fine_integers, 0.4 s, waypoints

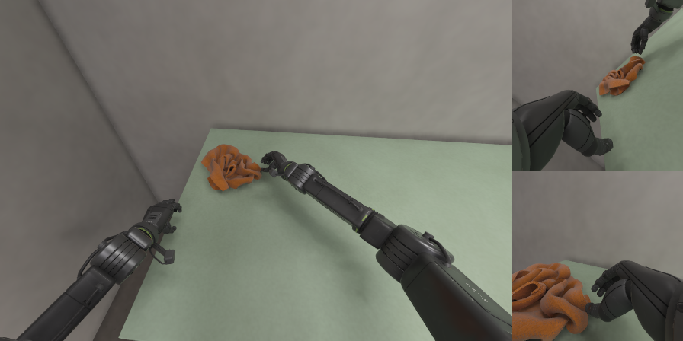R 671 34 856, 26 64 -72, 94 0 34, 19, tips 13 23 104, 17 55 106, 3 55 105, -11 56 103, -24 58 92. L 416 271 863, 41 0 -91, -91 0 -41, 38, tips 12 -14 104, 18 -65 105, 3 -65 105, -10 -65 102, -23 -67 92. Base. Head 6 46. Camera 133 9 1382, 69 7 -72, 10 -100 0
67117,3368,85561,-17863,-20356,-10277,1933,1257,2326,10446,1742,5510,10563,319,5529,10522,-1071,5619,10255,-2353,5794,9164,41629,27098,86293,-19910,19913,-4221,3821,1248,-1391,10431,1763,-6468,10506,312,-6475,10507,-1046,-6483,10192,-2329,-6701,9169,0,0,0,989,7983

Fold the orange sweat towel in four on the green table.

68147,5349,83173,-17889,-20357,-10274,1932,1293,2280,10484,1740,5527,10567,322,5574,10570,-1073,5613,10258,-2344,5780,9162,41619,27086,86300,-19905,19913,-4214,3817,1261,-1367,10431,1759,-6480,10505,315,-6481,10503,-1043,-6499,10194,-2330,-6717,9167,-3,-2,0,1007,7977
